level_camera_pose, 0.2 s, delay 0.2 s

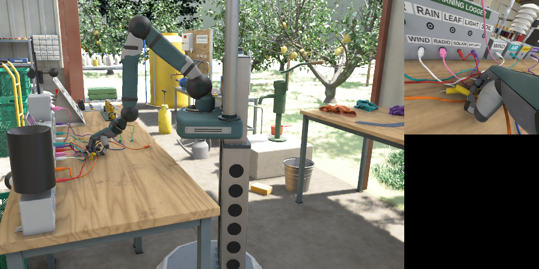R -452 483 1451, -16 90 -41, -93 0 36, 0, tips 16 36 105, 19 53 107, 6 44 67. Base. Camera 482, 0 25 97, 100 -1 0
R387621613484590459407500536000t500500500i500500500m500500500 B500500500

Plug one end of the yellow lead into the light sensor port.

R387621612466576445415500552000t501504498i500497498m500500496
